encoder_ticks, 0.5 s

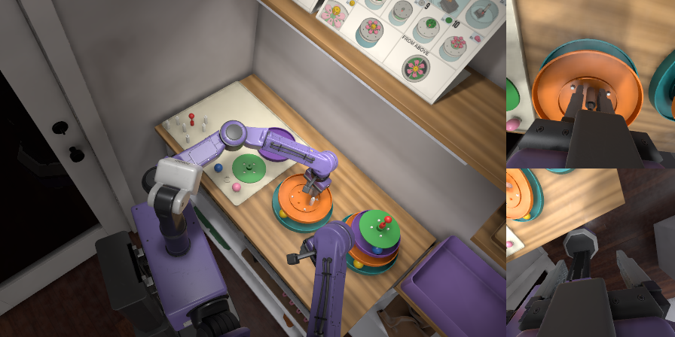R joints 152 52 67 109 3 -133 104, 369 -207 366, 0 0 -100, 0 -100 0, 94. L joints 102 18 69 62 -43 -96 85, 618 114 87, 0 0 -100, 26 -96 0, 28. Torso joints 740. Base. Camera 5 -383 1367, 29 45 -84, 90 -43 8
3781,2638,2815,3291,2077,540,3234,94,3205,2251,2833,2757,1561,952,3018,28,740,0,0,2048

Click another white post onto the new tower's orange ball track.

3780,2636,2814,3289,2076,540,3234,94,3221,2249,2834,2750,1584,933,3021,28,740,0,0,2048
